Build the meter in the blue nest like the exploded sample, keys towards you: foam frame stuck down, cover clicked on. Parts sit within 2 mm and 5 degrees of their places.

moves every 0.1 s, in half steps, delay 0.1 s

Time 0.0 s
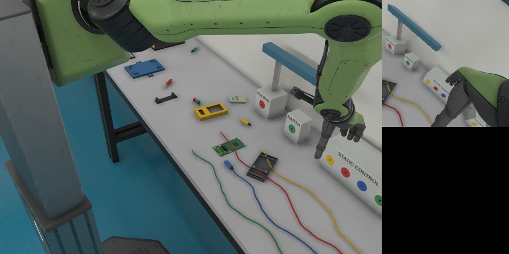C538 R589645422500600500577500564096t515488623i521606624m504606625r487607622e553536369

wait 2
Ri501500500r500489501
Ri502500500m501500500r500458494
Ri502500500m502500500r502437467
Rm502500500r503450448
Rr502479458
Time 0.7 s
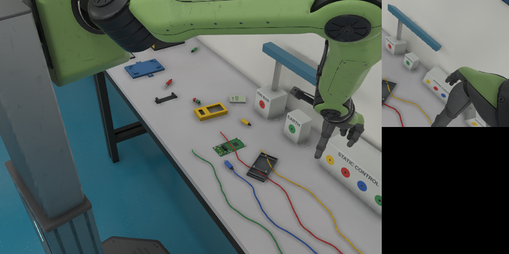C538 R589645422500600500577500564096t515488623i523605624m505606625r488550602e553536369

Rr501496480
Rr500499493
Rt500501500i500498501m500499500r500500495
R495514480501496504500t500509501i500488501m500491500r500501496
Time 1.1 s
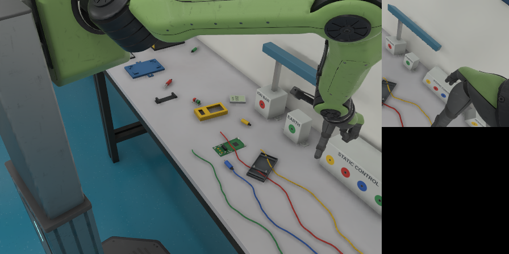C538 R589645422500600500577500564096t515488623i523605624m506606625r490539569e553536369

R488536449501492510500t500511501i500486501m500488500
R484552425505490515500t500513501i501489500m500488500
R481554418505488515500t500505500i501497500m500495500
R477552419505488513500m500499500
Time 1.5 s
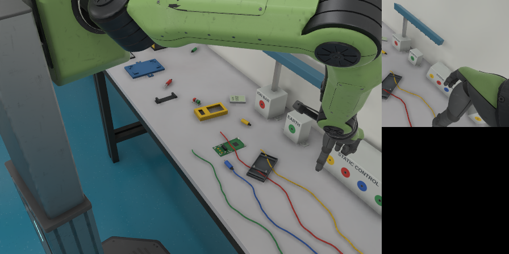C538 R586653411492600502573504569076t515501624i524591626m506593625r490540566e548546356

R475550420505488513500t500510501i499494500m500495500r500500499
R474544420505490513500t500502500i500499500m500497500r500500499
R470542417504490511500t500511500i500497500m500495500r500500499
R468538416504490511500t500497500i500503500m500501500r500500501
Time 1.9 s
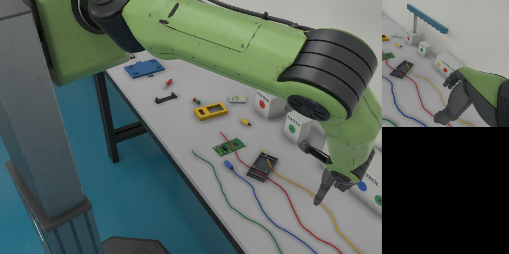C538 R580663394483598505566508575068t515506625i524588626m506590625r490540565e540555346

R465532415505488509500t500496500m500501500r500500501
R473522437505492507500
R485508471
hold
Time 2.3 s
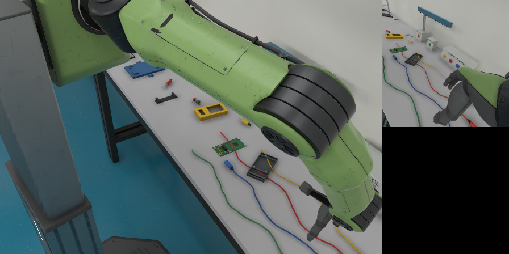C538 R574669379477597507561508579072t515504625i523590626m506590625r490540566e535560341

R501500504
hold
R500500500
B500500502
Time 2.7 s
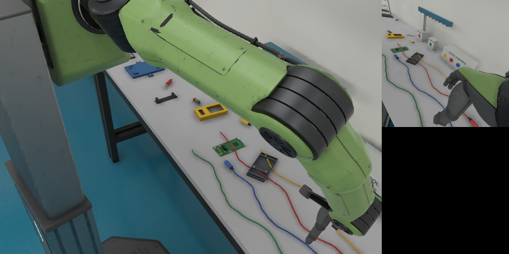C538 R574669379476597507561509579072t515503625i523590626m506590625r490540566e536560341

B500500509
B500500519
B500500529
R501500504 B500500537
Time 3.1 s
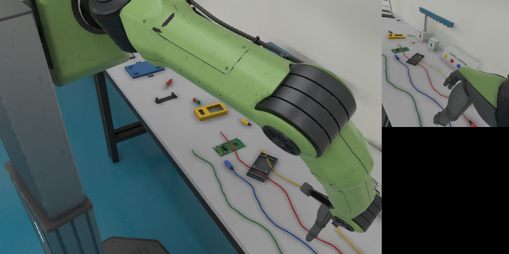C538 R575669384476597506558509581072t515503625i523590626m506590625r490540566e539560346

B500500545
B500500553
R500498502500498500500 B500500560
B500500566
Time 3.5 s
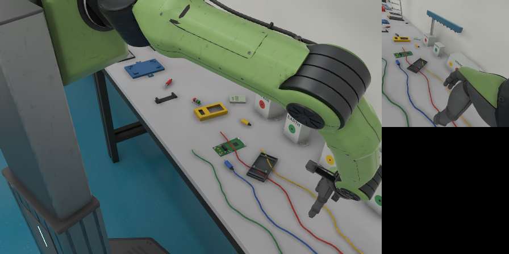C538 R580669404476597503546509588072t515503625i523590626m506590625r490540566e550560362

B500500572
R498500502 B500500576
B500500579
B500500582
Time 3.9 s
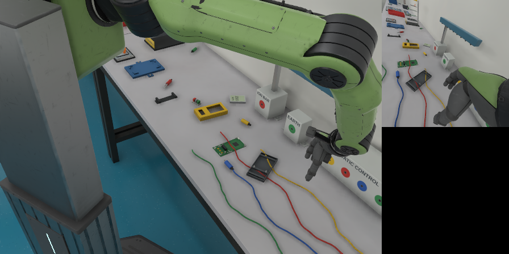C538 R580668435476597497525509596072t515503625i523590626m506590625r490540566e561560389

B500500584
B500500584
B500500583
B500500582
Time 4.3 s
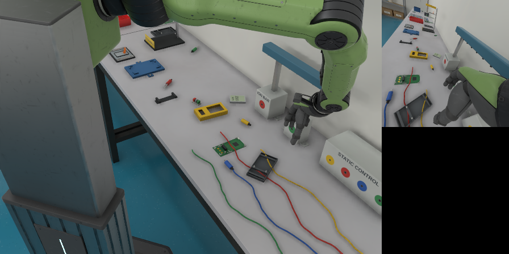C538 R573669470477597491501509600072t515503625i523590626m506590625r490540566e565560421

B500500579
B500500575
B500500571
B500500564
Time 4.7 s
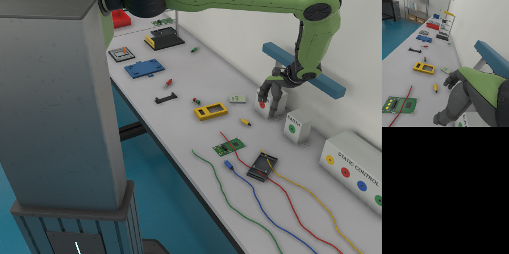C538 R558668500480597486478509597072t515503625i523590626m506590625r490540566e562560450

B500500557
B500500550
B500500543
R501500498 B500500535
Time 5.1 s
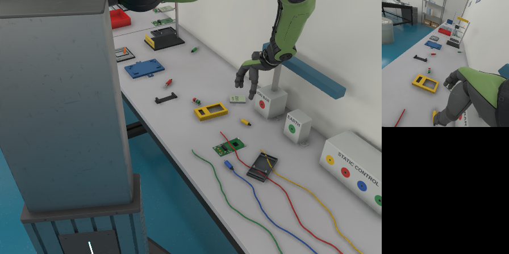C538 R544668520482597483462509592072t515503625i523590626m506590625r490540566e557560469

B500500526
B500500516
R501500499 B500500507
B495500505
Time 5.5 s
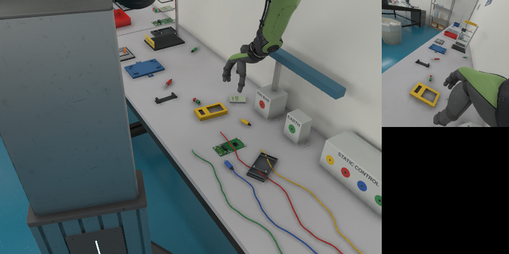C538 R537669527483597482456509589072t515503625i523590626m506590625r490540566e554560475

B487500512
R500500497 B476500523
R499498496 B466499533
B456498541
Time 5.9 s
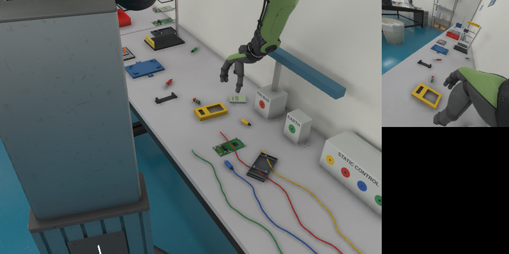C538 R535669525484597481452509587072t515503625i523590626m506590625r490540566e553560473

B449498548
B442497554
R500500500 B437497560
B433496563
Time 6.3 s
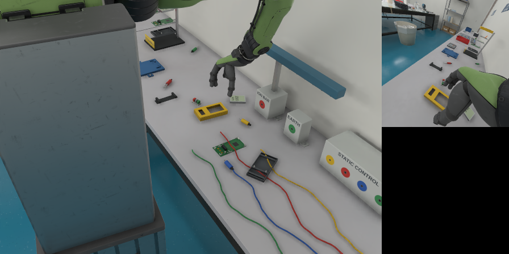C538 R525669517487597479440509579072t515503625i523590626m506590625r490540566e551560469

B431496564
R500500500500500500500 B431496565
B432496563
B434496562
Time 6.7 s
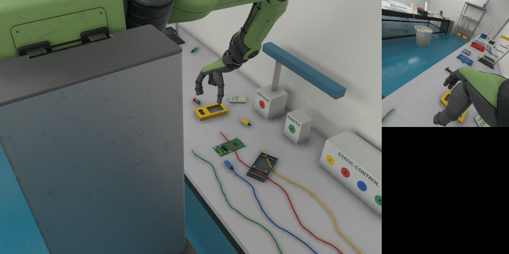C538 R514668504492597477426509566072t515503625i523590626m506590625r490540566e549560462

B439496558
B445497551
B452497543
R501502502 B461498535
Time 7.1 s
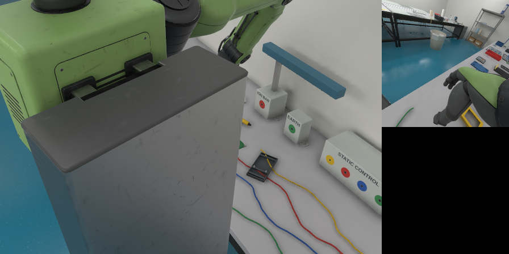C538 R508668492496597476416509553072t515503625i523590626m506590625r490540566e549560457

B471498527
B481499516
R498502502 B491499507
hold
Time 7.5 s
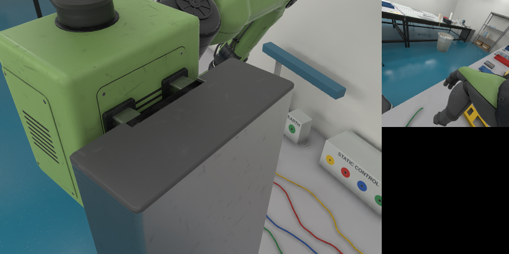C538 R506668486497597476412509547072t515503625i523590626m506590625r490540566e550560454

hold
hold
hold
hold
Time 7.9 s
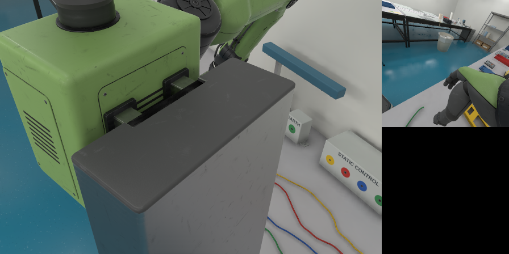C538 R506669486497597476412509547072t515503625i523590626m506590625r490540566e550560454

hold
hold
R534514487501498504500 B500500500
R570528473499498508500
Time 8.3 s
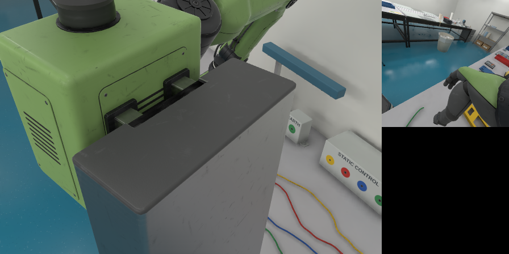C538 R506669486497597476412509546072t515503625i523590626m506590625r490540566e551561453

R589532463499498508500
R589530463501498508500
R586528462503498507500
R584524458503498507500
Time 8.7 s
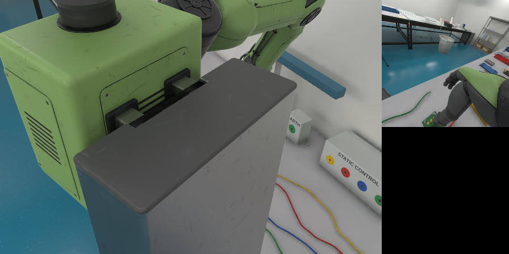C538 R524676479491597477411503545072t515503625i523590626m506590625r490540566e561569442

R583520456503496507500
R583518454503498506500
R582516450503498504500
R582512448503498504500
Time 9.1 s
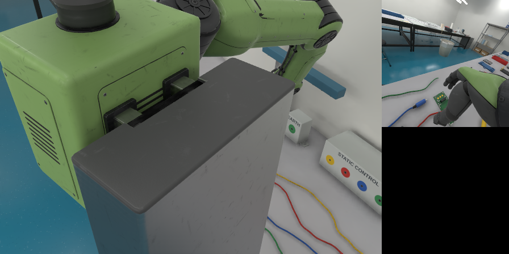C538 R542680469487597479410497544072t515503625i523590626m506590625r490540566e567575432

R577506445502496502500
R569502446500496500500
R544500465
hold
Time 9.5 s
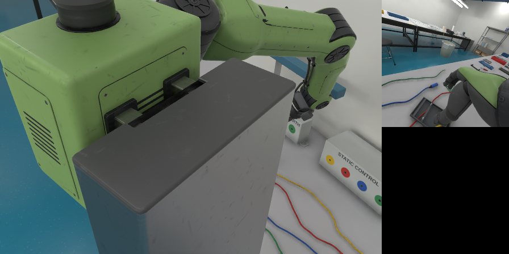C538 R558681458486597480409495541072t515503625i523590626m506590625r490540566e571578425

hold
hold
hold
R495534495511506492500
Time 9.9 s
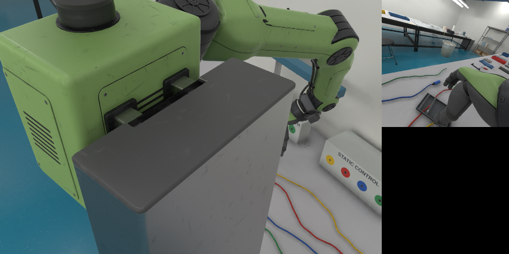C538 R558681458486597479409496541072t515503625i523590626m506590625r490540566e571577425

R492564491521512484500
R492570491523514483500
R497558496520514486500
R498546498516510489500
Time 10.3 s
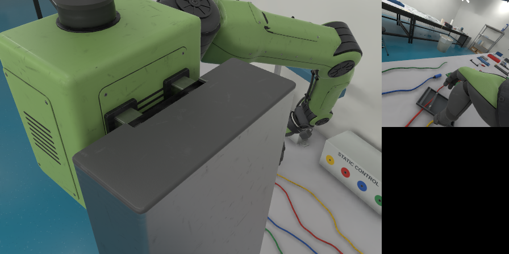C538 R557693457494600493412498548072t515503625i523590626m506590625r490540566e572585417

R498536498513508492500
R498520500
R500506500
Rt500501500m500499500
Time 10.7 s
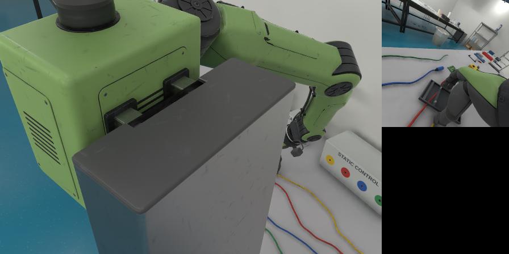C538 R557699457499600501415499552073t515503625i523590626m506590625r490540566e572588414

Rt500508500i500497500m500495500r500500498
Rt500516500i500493500m500492499r500500497
Rt501523499i499490500m500489499r500500497
Rt501524498i499490500m500490499r500500497
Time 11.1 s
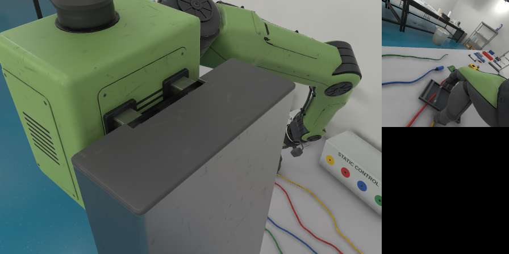C538 R558699457500600500415500552057t515511625i523584626m506583624r490540564e572588414

Rt501522497i500490499m500490499r500500497
Rt501520496i500489498m500487498r500500497
Rt501520497i500488499r500500497
Rt501521496r500501497
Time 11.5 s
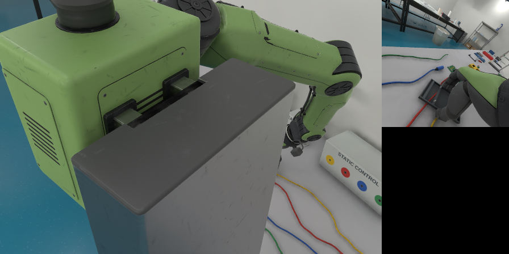C538 R558699457500600500415500552053t516513624i524581625m506581625r490540560e572588414

R500500500i499490499r500501497
R500488500496496503500
R500472502491494504500
R501456504485490509500r500501499
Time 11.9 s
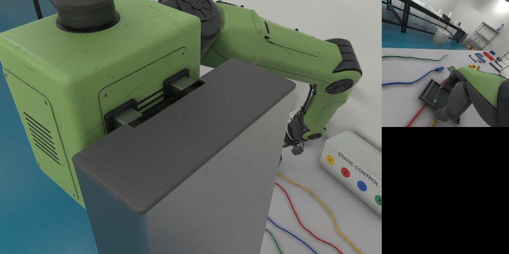C538 R558697457498600497414500550050t516515624i523580625m506579625r490541557e572585416

R498444509482488512500
R487436529480488514500t500518497i500494499m500481496r500501499
R470434548483490517500
R444450551488492512500
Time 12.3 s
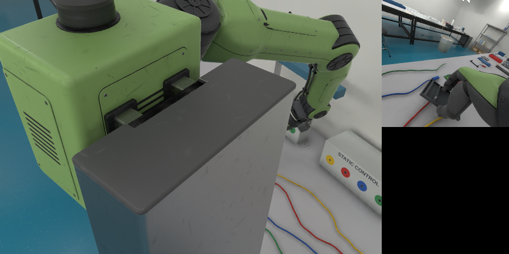C538 R554684463489598484410497543040t516520624i523568624m506583626r490543556e570578427

R422472539491496506500m500479495r500501500
R404494522494498501500
R398504507497500496500
R397508495498500490500
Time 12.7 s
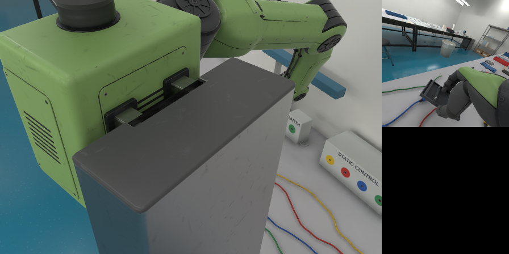C538 R536681468488597479409498541040t516520624i523567624m506583627r490543556e566574435

R406504487498500488500
R443500488499500492500
R479500494
hold
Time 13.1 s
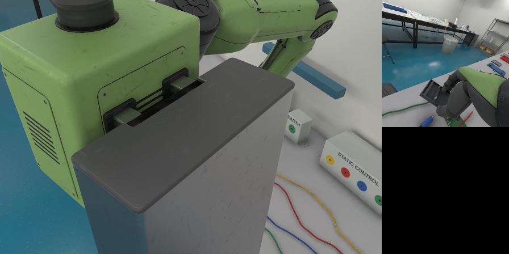C538 R523682466494597477409504541040t516520624i523567624m506583627r490544556e563570440

hold
hold
hold
B501500499
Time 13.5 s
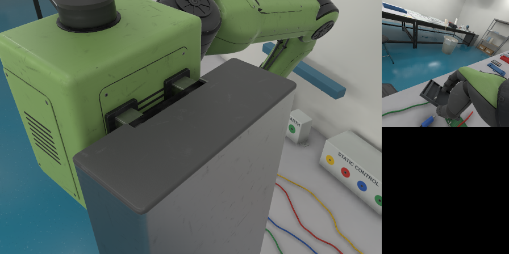C538 R523682466494597478409504541040t516520624i523567624m506583627r490544556e563571439

B505500498
B511500497
B517500495
B523500494
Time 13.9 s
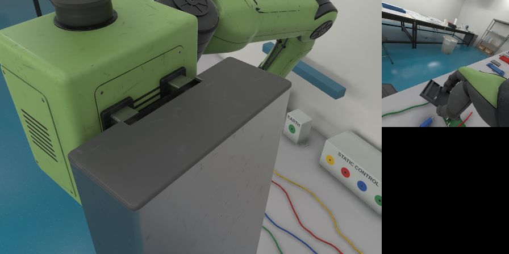C538 R522682468493597478410503542040t516520624i523567624m506583627r490544556e561571441

B529500492
B534500491
B539500488
B543500486
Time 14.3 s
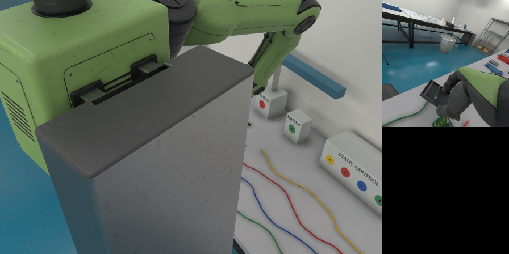C538 R515682476493597478411504545040t516520624i523567624m506583627r490544556e554571448

B548499484
B553499483
B557499483
B561499483
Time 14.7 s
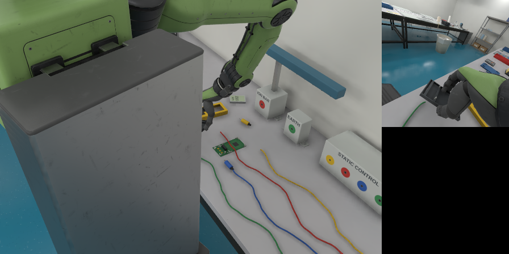C538 R505682489492597478413504549040t516520624i523567624m506583627r490544556e542571460

Rt499517497m500479494 B565499480
R500500500 B567499479
B569499478
B572498477
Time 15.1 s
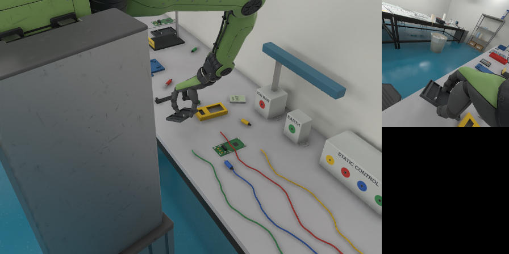C538 R493682507491597479416504554040t515520624i523567624m506582627r490544556e529571475

B574498476
B575498477
B575499479
B576498477
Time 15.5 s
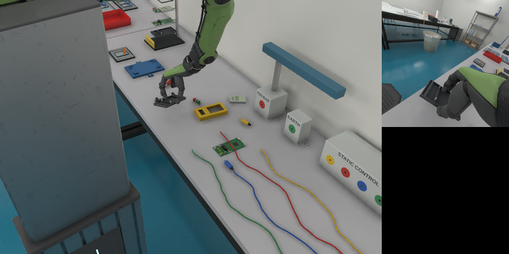C538 R481682528489597479420504560040t515520624i523567624m506582627r490544556e514571493

B576498476
B575498476
B573499479
B572498478
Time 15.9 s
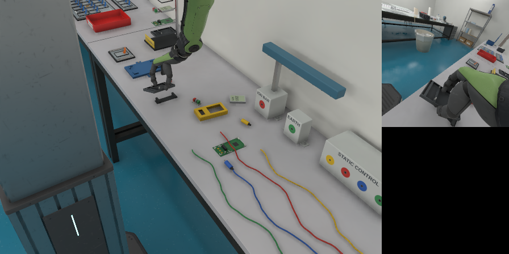C538 R470682549488597480425504566040t515520624i523567624m506582627r490544556e501571512

B571498478
B569498479
B566499481
B562499482
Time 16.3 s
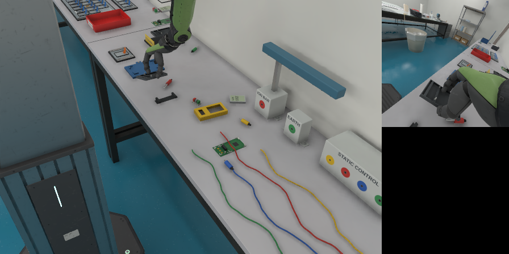C538 R462682570486597481429504570040t515520624i523567624m506582627r490544556e491571531

B558499482
B555499482
B550499484
B546499486
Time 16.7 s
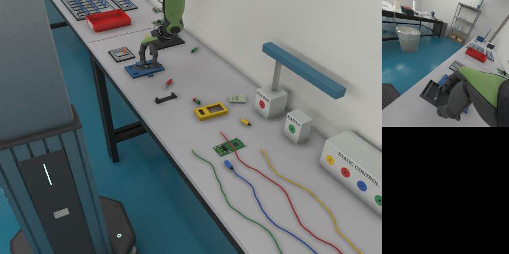C538 R456682586485597482433504574040t515520624i523567624m506582627r490544556e483571546

B541499488
B536499490
B531500492
B525500494
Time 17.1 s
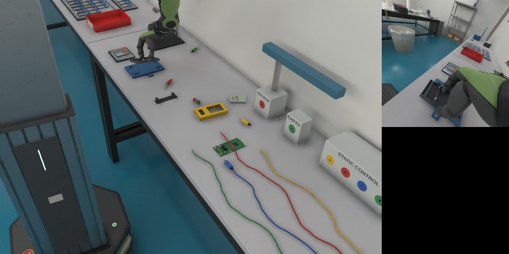C538 R453682598485597482435504576040t515520624i523567624m506582627r490544556e478571557

B519500494
B513500494
B508500496
hold
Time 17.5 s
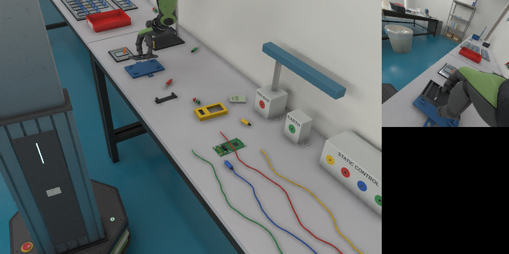C538 R451682603485597482436504577040t515520624i523567624m506582627r490544556e476571562

hold
hold
hold
Rt501517497m500479493
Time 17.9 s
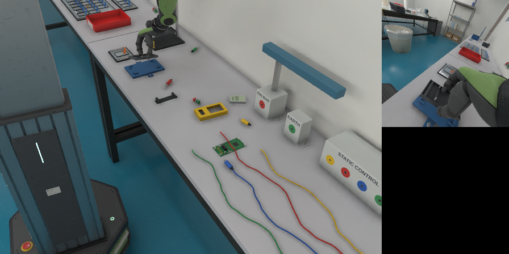C538 R452682603485597483436504577040t515520624i523567624m506582627r490544556e476571561

hold
hold
R493508510505506494500
R487518520513514488500
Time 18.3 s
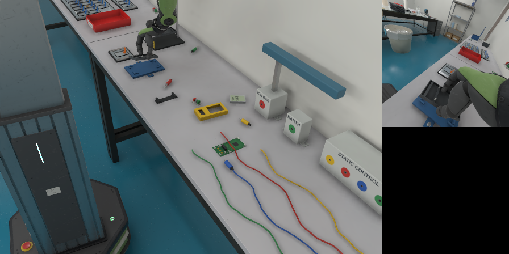C538 R451682603486598484438504578040t515519624i523567624m506582626r490544556e476571561

R487524517516516485500
R492528509515516486500
R494528502513514488500
R497526500512512489500
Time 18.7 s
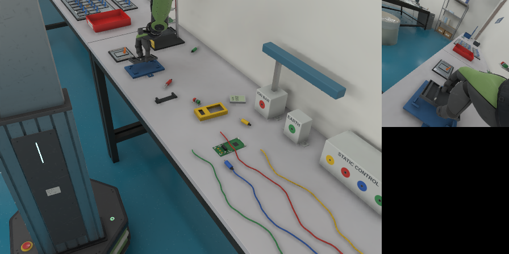C538 R450688606495600496447501585041t516519624i523567624m506582626r490544556e476578552

R497516500
R498506501503502498500
hold
hold
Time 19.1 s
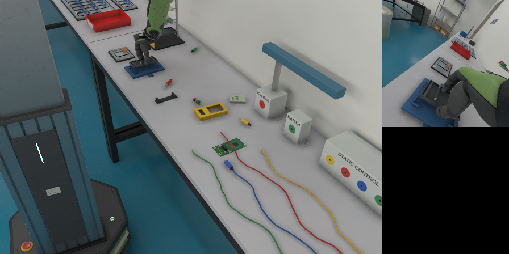C538 R450690606498600499450499586041t516519624i523567624m506582626r490544556e475582549

hold
R500510500e500510500
R500524500e500524500
R500534500e500534500
R500530500e500530500
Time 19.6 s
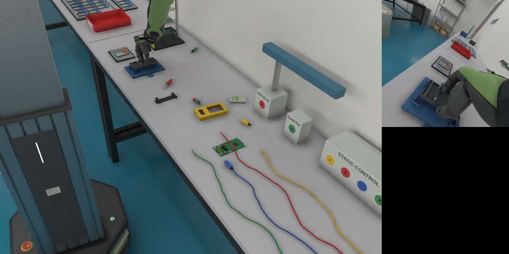C538 R449693606497600500450499586041t515518625i523567624m506581625r490544556e475586549

R502522496t501525495m500485499e502518499
R507514492
Rt501525496i501505502m500491504
Rt501519498i501508502m501494505r500499501
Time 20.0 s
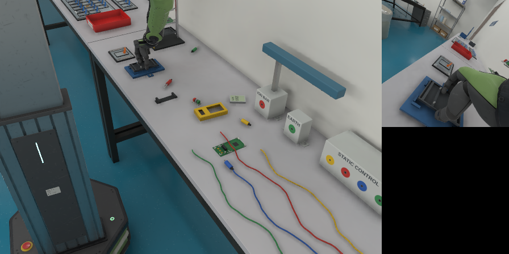C538 R448695608497600502449496586045t515510625i522563623m506576619r490544556e475589549

Rt500514498i501510502m501496505r500499502
Rr500498504
R508502491e504486502
R507490492t501514499m500491500e502476503
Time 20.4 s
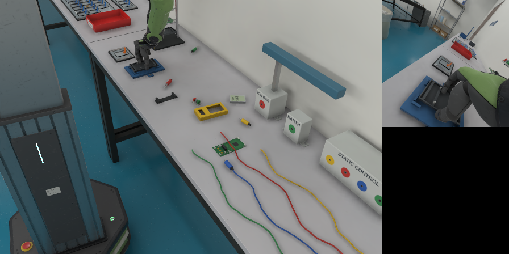C538 R449696608496600501449497586045t515512624i522564622m507580625r490542559e475588549

R507482492t501514499i501508503m499490499e501472502
R504484492i500503501m499488498e501478502
R501492494t500508499i500504501e501490502
R499498498t499510498i500503501m500488498
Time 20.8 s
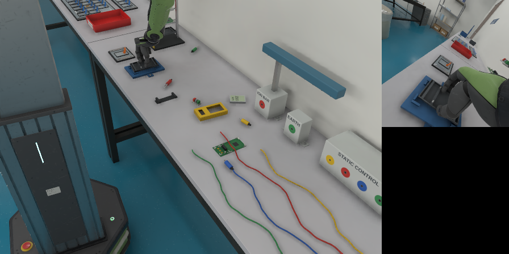C538 R450693607497600500450499586039t516520624i523567624m506581626r490541560e475585549

Rt500511498r500500499
Rt500512498i500502501m500487498r500501499
Rt500515497i500499500m500484497r500501498
R499496498500496500500t500517497i500498500
